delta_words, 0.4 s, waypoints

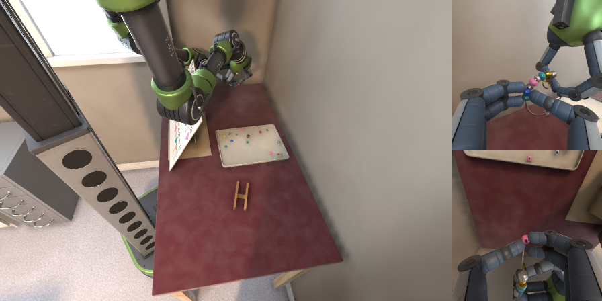R 67 544 854, -5 97 24, -93 4 -37, 3, tips 0 -11 130, 12 11 131, -12 7 130. L 63 522 916, 97 -5 -25, -24 20 -95, 5, tips 0 12 128, 12 -10 130, -12 -11 130. Base. Camera 732, 2 77 64, 100 -2 0

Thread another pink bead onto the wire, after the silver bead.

R down 4 away 1 close 2t500502498i500495498m500500501 L right 1 tipleft 1 close 5t500496498i500504498m500504497
